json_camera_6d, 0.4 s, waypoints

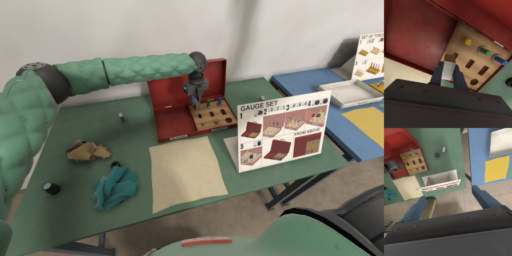R 472 -460 416, 0 65 76, 97 -19 16, 110. L 18 -130 816, 0 65 76, 88 -36 30, 24. Base. Head -14 49. Camera 664, 0 -65 -76
{"right": {"position": [0.472, -0.460, 0.416], "rotation": [-0.246, -0.732, 0.635, 0.969, -0.188, 0.159], "gripper": 0.110}, "left": {"position": [0.018, -0.130, 0.816], "rotation": [-0.469, -0.666, 0.580, 0.883, -0.357, 0.304], "gripper": 0.024}, "base": [0.000, 0.000, 0.000], "head": [-0.249, 0.849]}

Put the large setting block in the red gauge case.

{"right": {"position": [0.472, -0.460, 0.416], "rotation": [-0.246, -0.733, 0.634, 0.969, -0.188, 0.159], "gripper": 0.110}, "left": {"position": [0.165, -0.146, 0.863], "rotation": [-0.257, -0.734, 0.628, 0.966, -0.198, 0.165], "gripper": 0.018}, "base": [0.000, 0.000, 0.000], "head": [-0.249, 0.849]}
